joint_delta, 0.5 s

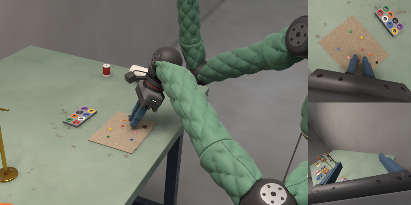R joints 20 50 48 128 -121 88 16, 540 -686 367, 98 -9 -18, -12 -98 -16, 110. L joints 76 3 -77 101 -128 99 76, 689 -278 24, 42 -9 -90, -23 -97 0, 18. Torso joints 474. Camera 1101 671 683, -39 -78 -50, -90 42 5

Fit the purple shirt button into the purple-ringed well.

L496501496500496496500497
